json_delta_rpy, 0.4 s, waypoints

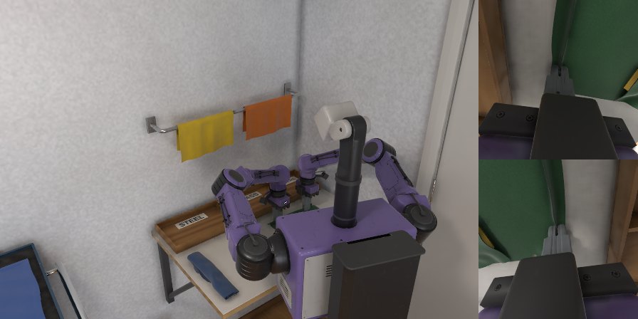R 611 -148 15, 0 0 -100, 94 34 0, 2. L 558 2 14, 0 0 -100, -94 -34 0, 2. Base. Camera -752 485 1001, 87 -22 -45, -26 -97 -3

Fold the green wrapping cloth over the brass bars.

{"right": {"position": {"x": -11.1, "y": -3.6, "z": 24.6}, "rotation": {"roll": 0.0, "pitch": 0.0, "yaw": -0.1}, "grip": 0.01}, "left": {"position": {"x": -10.9, "y": -3.1, "z": 24.3}, "grip": 0.00}, "base": {"forward": 0.2, "left": 0.0, "turn_left": 0.0}}
